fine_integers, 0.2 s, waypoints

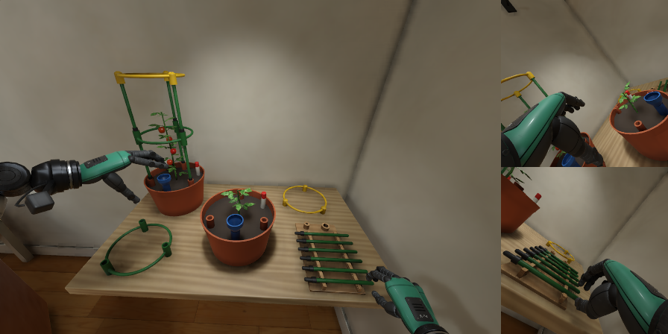R 415 -366 61, 62 -8 -78, 77 -9 63, 20, tips 15 29 125, 24 65 125, 6 64 126, -10 40 66, -22 39 59. L 587 229 307, 41 -45 -79, -54 59 -61, 96, tips 15 9 124, 21 -102 125, 4 -103 125, -12 -103 122, -27 -98 105. Base. Head -4 19. Camera 174 -7 574, 87 -7 -49, -7 -100 1
41516,-36582,6149,19179,17073,5972,2039,1504,2906,12470,2383,6460,12520,637,6431,12557,-989,3987,6596,-2151,3922,5912,58686,22887,30666,-10022,25897,-8806,9600,1507,876,12407,2114,-10242,12535,403,-10257,12532,-1250,-10287,12158,-2724,-9844,10534,0,0,0,-710,3304

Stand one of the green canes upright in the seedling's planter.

43478,-36724,3629,19237,17122,6036,1673,1504,3306,12470,2383,6260,12520,637,6131,12557,-998,4016,6539,-2125,3925,5913,58623,22930,30634,-10122,25893,-8816,9600,1516,888,12433,2108,-10240,12546,399,-10186,12578,-1255,-10291,12154,-2799,-10088,10409,-48,-14,-4,-716,3320
